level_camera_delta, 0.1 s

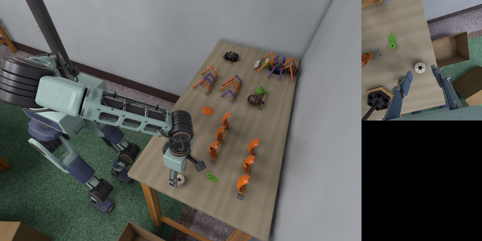R -1 708 344, -2 100 1, -43 0 -90, 62. Base. Camera 1569, 1 76 65, 100 -1 0

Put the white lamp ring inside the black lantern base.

R502508500500500499500 B500500500
